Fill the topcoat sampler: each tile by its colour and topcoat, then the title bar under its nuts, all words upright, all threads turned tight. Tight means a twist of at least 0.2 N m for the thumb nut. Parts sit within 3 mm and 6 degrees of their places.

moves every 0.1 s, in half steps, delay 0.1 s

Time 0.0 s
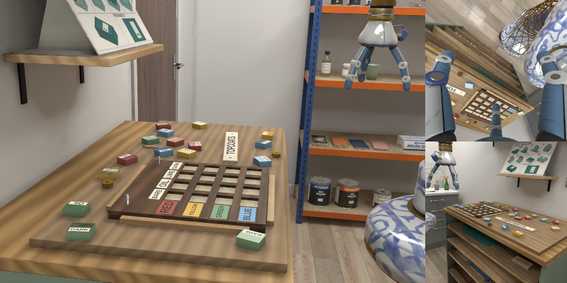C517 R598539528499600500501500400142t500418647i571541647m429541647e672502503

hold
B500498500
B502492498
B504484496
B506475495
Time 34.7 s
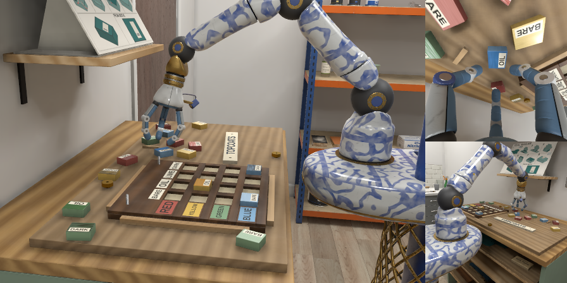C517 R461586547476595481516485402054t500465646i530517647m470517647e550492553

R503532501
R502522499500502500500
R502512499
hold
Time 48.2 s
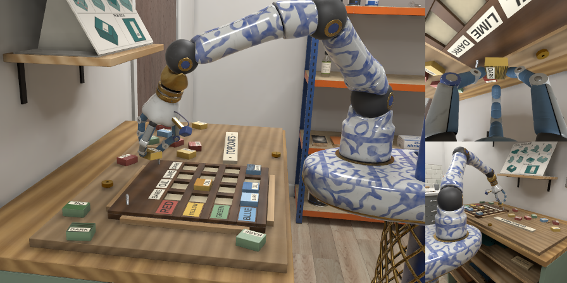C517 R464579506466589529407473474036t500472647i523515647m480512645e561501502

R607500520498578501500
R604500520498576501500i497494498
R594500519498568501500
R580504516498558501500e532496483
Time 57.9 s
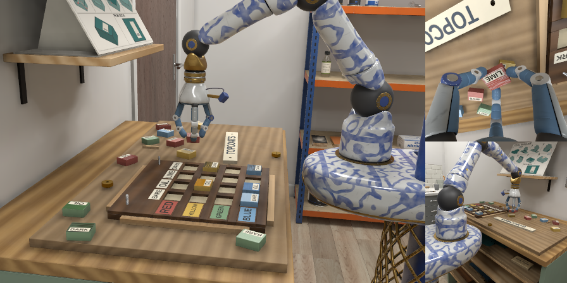C517 R485583548497600499418497442040t500473647i524514646m475515647e558486537

R496500378496514505500
R498500377496514505500
R498500377495514503500m503496499
R498500381495514503500
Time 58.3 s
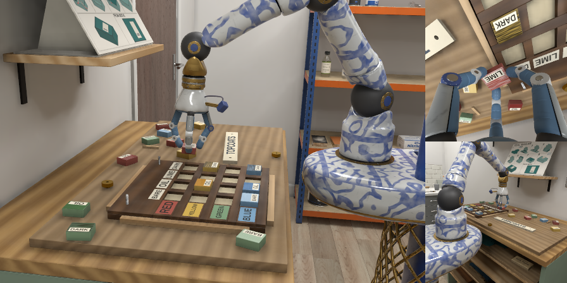C517 R484583522494600497413493451040t500473647i524514646m475515647e561486527

R496500390496514505500
R498500413496510505500
R498502439497506502500e505512471
R499506469
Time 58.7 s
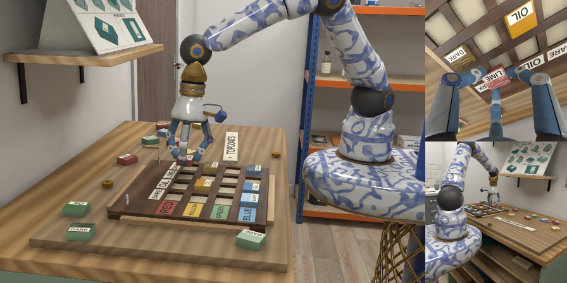C517 R484583500491599495409490459040t500473647i524514646m475514647e562489518

R501512487
R500514500498500501500
R499514503
R500510500i499498500
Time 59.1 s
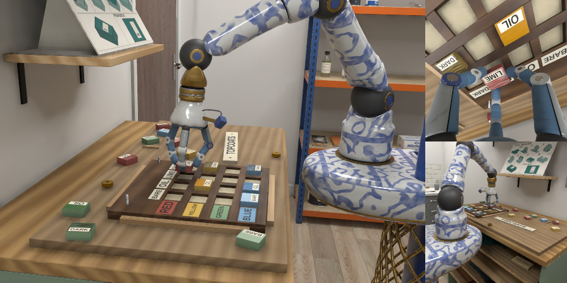C517 R484586497491599494409489460040t500473647i524514646m475514647e562490515

hold
hold
hold
R501502502498502501500
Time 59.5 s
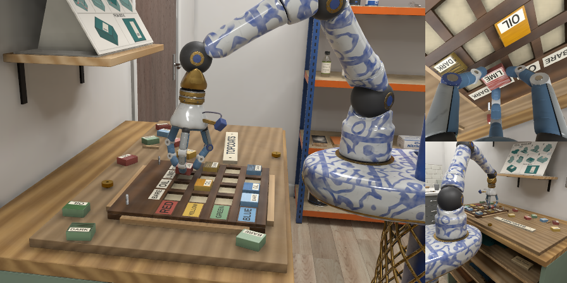C517 R484587497491599494409489460040t500473647i525514647m475514647e562491515

R503504501
R503504501498502501500
R502504499
R500506500
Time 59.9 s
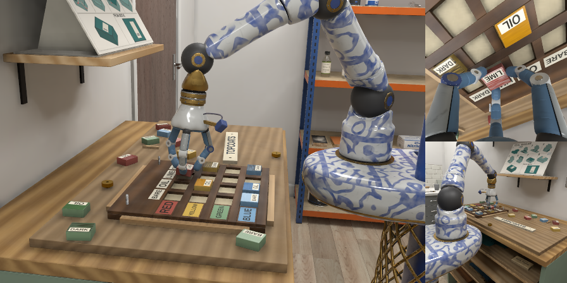C517 R484588497490599493408488462040t500473647i525514647m475514647e562490515

R501506502
R504504502
R505502504
R501502502503500493500
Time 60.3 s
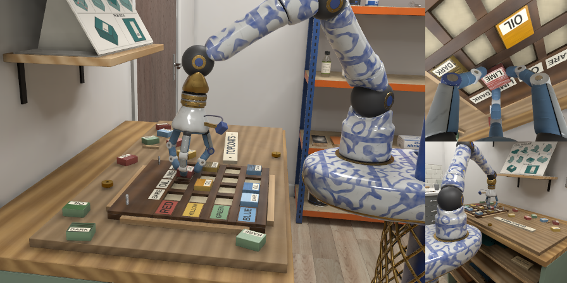C517 R485589497490599493408488462040t500473647i525514647m475514647e562491515

R497502499507500488500
R496506498508500487500
R496506498507500488500
R497504499504500492500
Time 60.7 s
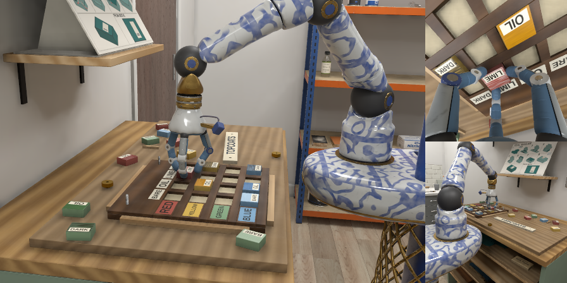C517 R484590497498600498408497461040t500473647i525514647m475514647e559494514

R497504499
hold
hold
Rt500502499i498499499m503498499
R499498503t500501500i499500500m501499500
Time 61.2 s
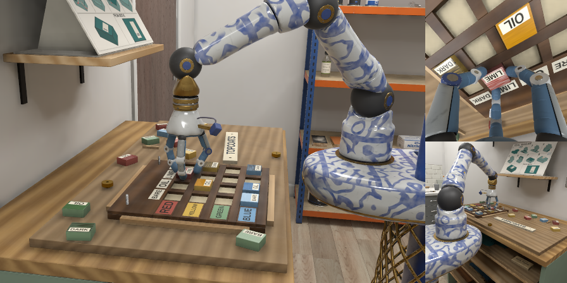C517 R484591497500600499408500461040t500473647i525514647m475514647e557496513

Rt500499500i501500500m499500500
R500496500t500499500i501501500m499501500
R500492500t500498500i502501500m498501500
R501486502t500497500i503502500m497501500
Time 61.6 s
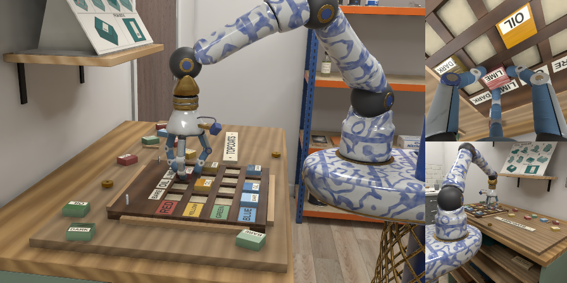C517 R484590497500600499408500461043t500471647i526514647m474515647e557496513

R499482503i502501500
R500478507500498500500m499500500
R500480526500494500500m501500500
R501486552500488500500t500498500i501501500m499501500
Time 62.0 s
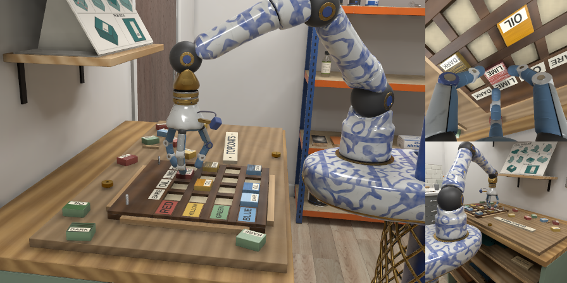C517 R484587498500600499408499461048t500469647i528516647m472516647e558494514

R501492585500482500500t500496500i503502500m498502500
R502498612500476500500
R502500626500472500500
R502500630500472500500e497484553
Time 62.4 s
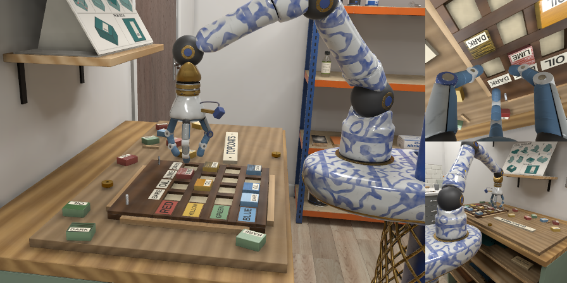C517 R484585515500600499414499449053t500465647i530517647m471517647e558490522

R503500632500472500500t500500499e495488551
R503498632500472500500m500500499
R502500633500472500500
R501500631501472502500
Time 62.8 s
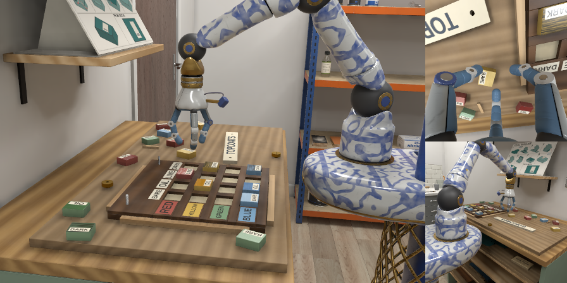C517 R485585544500600499427499432054t500465647i531517647m470518647e557487535

R501500629503472501500
R502498630502472499500
R502500630500472500500
R502500633501470502500e481518558
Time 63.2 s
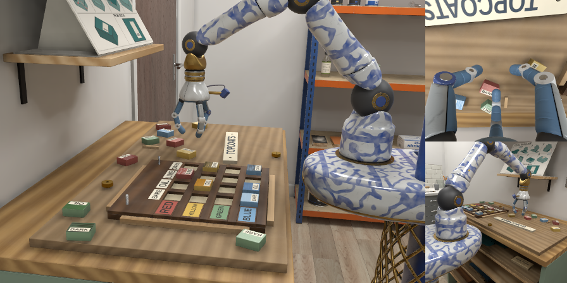C517 R485585572500600499442499418054t500465646i531518647m470518646e554488548

R501500631501470502500e479524559
R502500630501472502500e481528565
R502502630501472502500
R503500628501472502500
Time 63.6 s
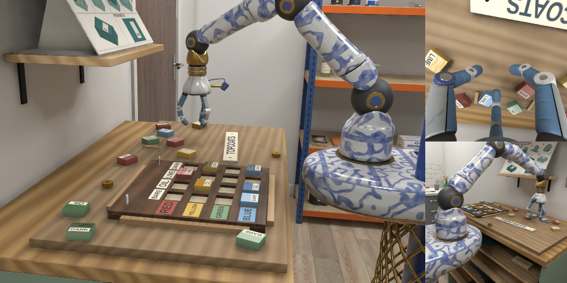C517 R485585601500600499462499408054t500465646i531518647m470518646e550493562

R501500614501476502500
R502500597501480502500
R501500564500486500500
R500500533
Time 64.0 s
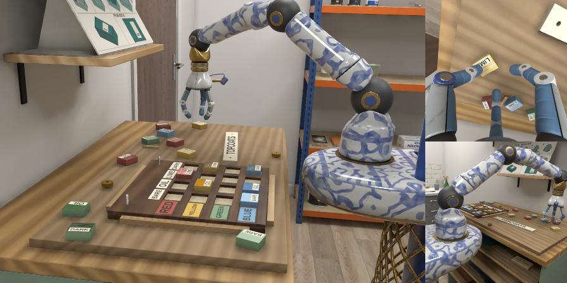C517 R486585626500600499479499402054t500465646i531518647m470518646e547502577

R499500510503498501500
hold
hold
R500500500
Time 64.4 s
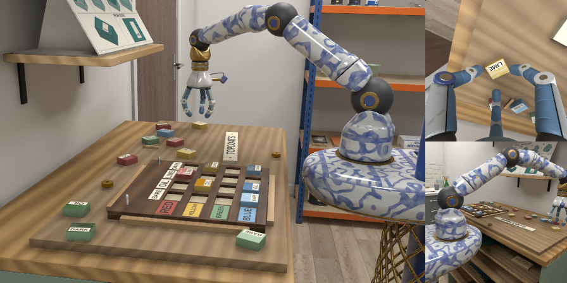C517 R486585630500600500483500402054t500465646i531518647m470518646e547504580

hold
R500502500
R500508500
R499518498
R501528497500502500500
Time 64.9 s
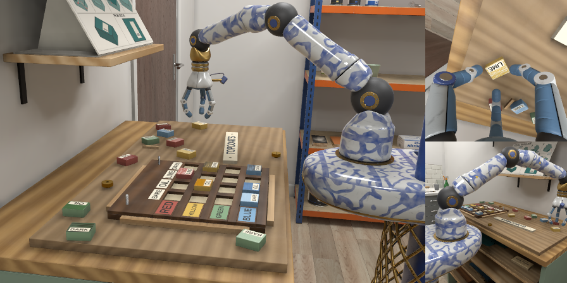C517 R486586630500600500482500402054t500465646i531518647m470518646e547504580

R501534497
R502532499500502500500
R502522499500502500500
R502512499
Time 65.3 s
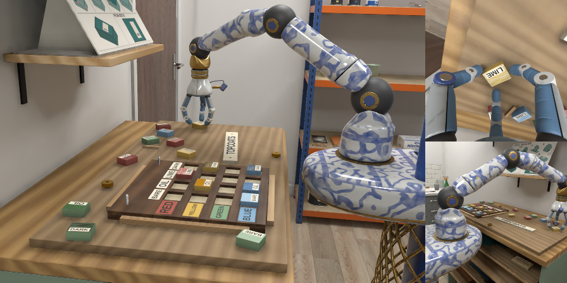C517 R486593630500600500481500402054t500465646i531518647m470518646e545506580

hold
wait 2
Rt500504500i495497499m504497500
hold
Rt500504500i495497500
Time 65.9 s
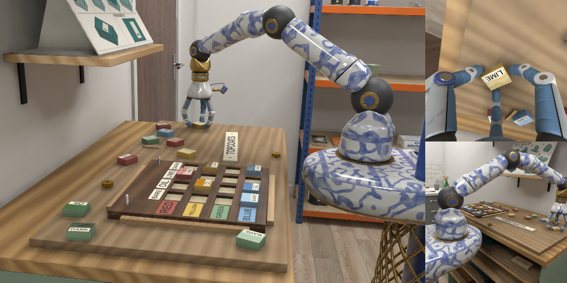C517 R486594630500600500481500402053t500465646i530517647m471517646e545506580

Rt500504500i496498500m504498500
Rt500504500i496498500m504498500
Rt500504500i496498500
Rt500499500i499499500m499500500
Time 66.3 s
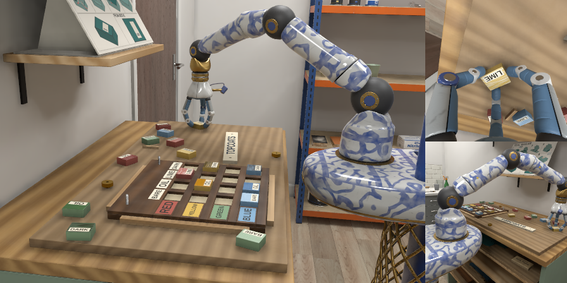C517 R486594630500600500481500402041t500471646i524514647m475515647e545506580

Rt500502499i497498499m503498499
hold
Rt500503499i496498499
Ri497499499
Rm503498499
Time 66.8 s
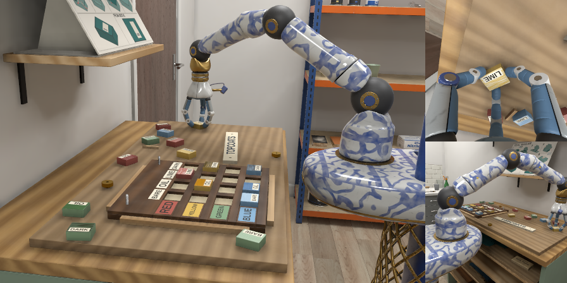C517 R486594630500600500481500402039t500471646i523513646m476514646e545506580

hold
R500494500
R500484500
R499468496500502500500
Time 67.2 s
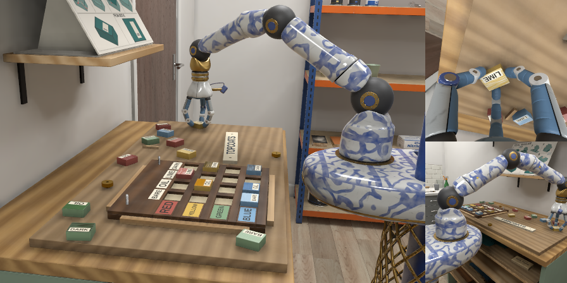C517 R486593630500600500481500402039t500471646i522513646m476514646e545506580

R499452488
R502450467500506500500
R507466435498514501500e516456451
R508484404498520501500e518450433
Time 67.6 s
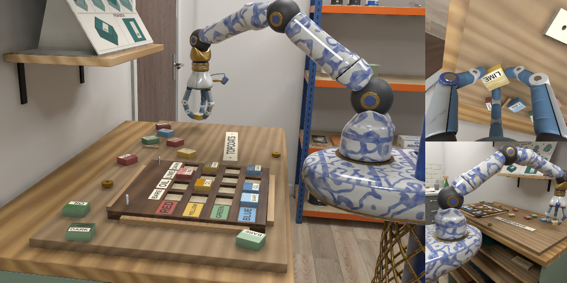C517 R486584625499600500477500403039t500471646i522513646m476514646e548501578

R510494381498524501500e524450427
R512498372498526501500
R512500370498528501500
R511500368498528501500i499499500m503497499
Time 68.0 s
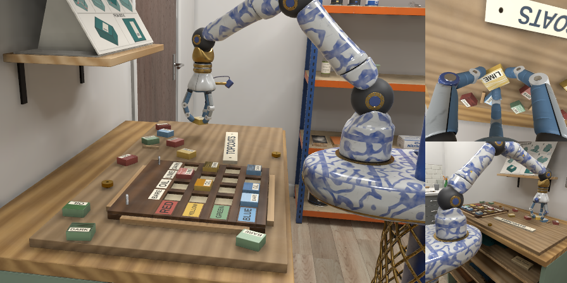C517 R488583599497600499459498409039t500471646i522513646m476514646e553490562

R511500368496528501500
R512498370496528501500
R510498371496528501500
R511500368496526501500
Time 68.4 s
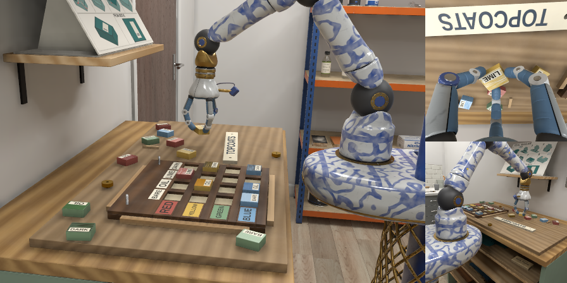C517 R491583570495600498441495419038t500471646i522512646m476514646e560483549

R511500368496526501500e527488446
R510498371497528502500
R511498368497528502500
R512500370496528501500
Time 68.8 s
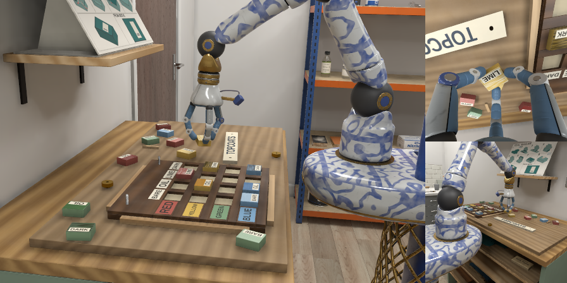C517 R493583541493600497426492433038t500471646i522512646m476514646e567480538

R512500370496528501500
R510500371496526501500
R510500374496526501500
R508500389496524501500e508512451
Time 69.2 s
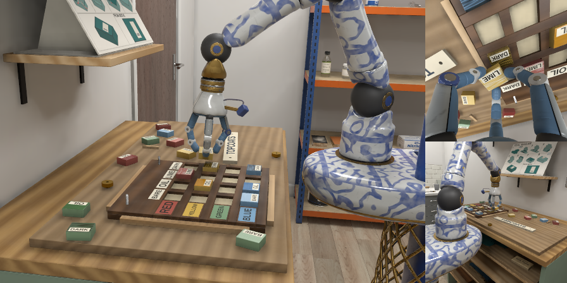C517 R496583513492600495414490450038t500471646i522512646m476514646e570480528

R508500411496520501500
R506502441498512501500
R501508473498506501500
R500512493
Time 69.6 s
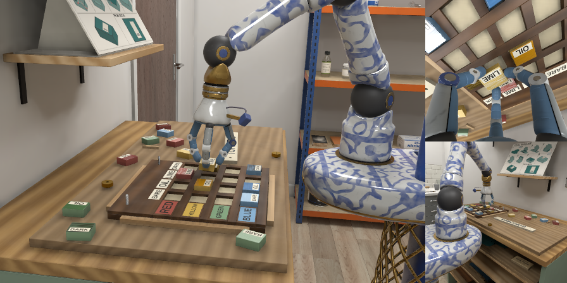C517 R497584496490599495409489461038t500471646i522512646m476514646e572483519

R500516500
R500514500
hold
hold
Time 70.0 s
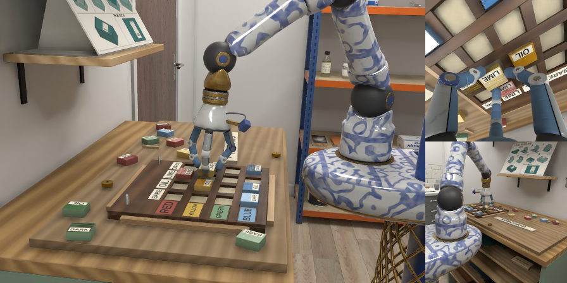C517 R497587495490599494408489462038t500471646i522512646m476514646e571484518

hold
R501500497488500503500
R501502497479500504500
R500502500485500503500
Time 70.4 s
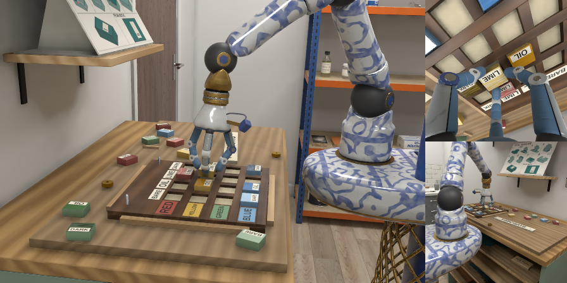C517 R497587495489599489409485462038t500471646i522512646m476514646e571483519

R502504499
R502506499
R501506502
R502504503
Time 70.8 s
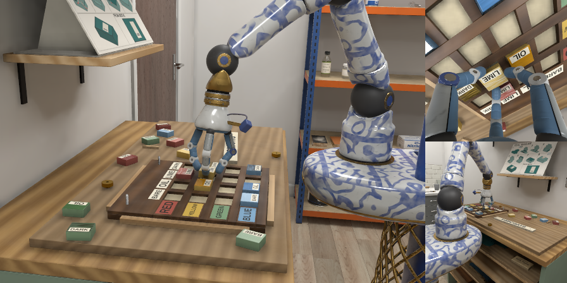C517 R497588495488598484409483463038t500471646i522512646m476514646e570482522

R504502502
R503502501502500496500
R499502498505500489500
R496506498508500487500
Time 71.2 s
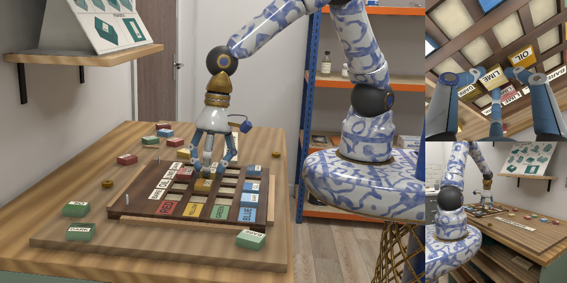C517 R498589495490598485408486463038t500471646i522512646m476514646e570483522

R496506498508500487500
R496504498
R497504499
R500502500500500500500
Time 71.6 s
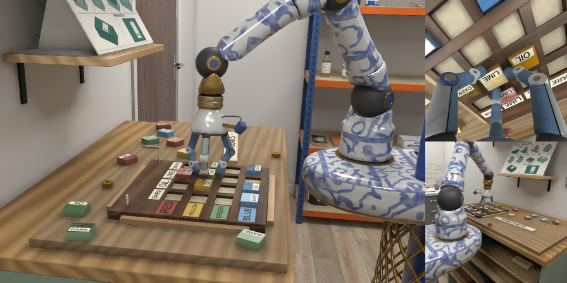C517 R497590495497599490408494462038t500471646i522512646m476514646e566486519

R500500500
hold
hold
R501500504m501497499
R503498508500498500500t500501500m500499500
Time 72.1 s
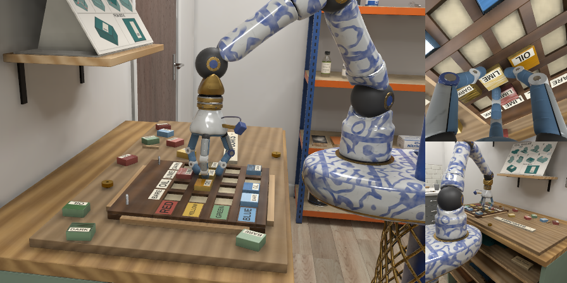C517 R497590495498599490408494462038t500471646i522512646m476514646e566486519

Rt500499500i501500500m499500500
R502498503t500498500i501501500m499501500
R501494502t500497500i502501500m498501500
R498486501t500498500
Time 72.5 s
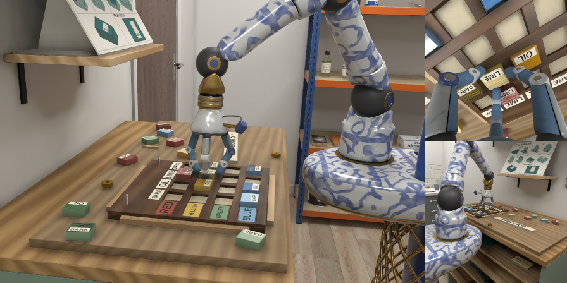C517 R497590495498599490408494462041t500470646i523513646m475515646e566486519

R498482501t500499500
R498480504500498500500t500501500i503502500m499500500
R495482518501488502500t500501500m499500500
R488486539504474502500t500498500i505503500m497501500
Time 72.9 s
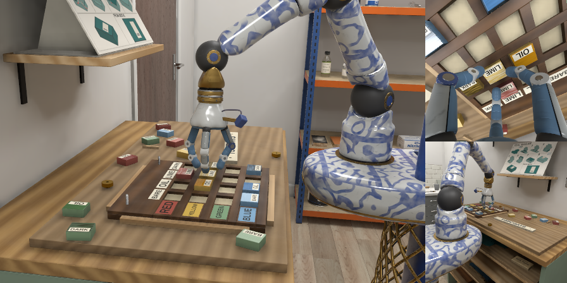C517 R497586496498599490409494460044t500469646i525514646m474516647e567485520

R479492569504456502500t500496500i505503500m496502500
R471498594506442501500
R466500609507434503500
R464500612507428503500e472506540
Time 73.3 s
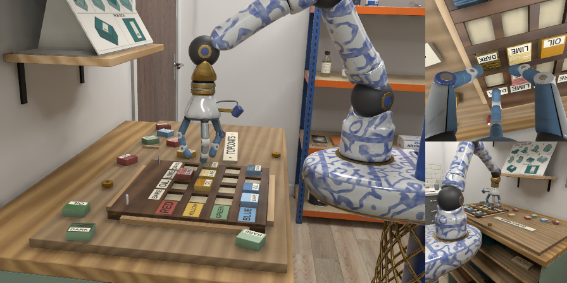C517 R492585513499600493428494431053t500466646i530517646m470517647e564484526

R464500615507426503500e470510542
R464500612507428503500e469512544
R467498599506436501500
R475498579504448499500
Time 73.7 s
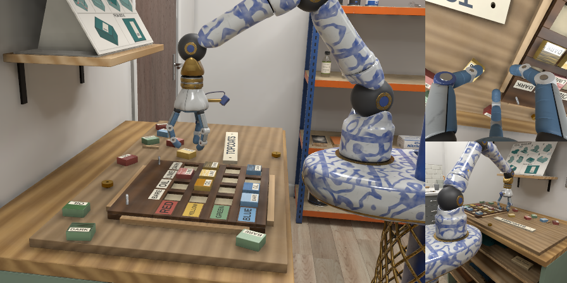C517 R484585537500600498474497404054t500465646i530517646m470518647e558486536

R484500552504466499500
R493500526503484501500
R497500507501494502500
hold
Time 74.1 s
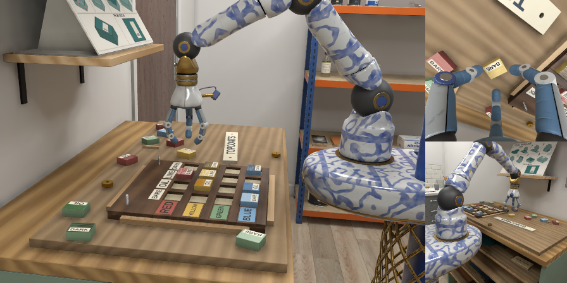C517 R481585547500600500495500400054t500465646i530517646m470518647e554488542

R500500500
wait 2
R500502500
R500508500
R500520500
R499530503
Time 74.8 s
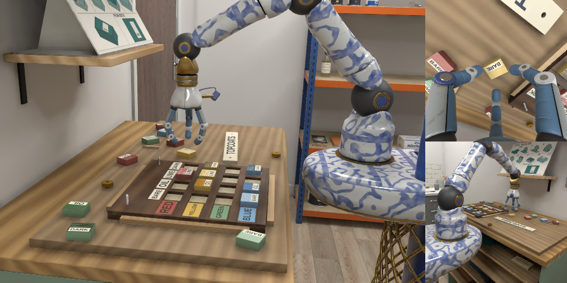C517 R481586547500600500496500400054t500465646i530517646m470518647e554488542

R499534503
R500532500
R500524500
R500512500
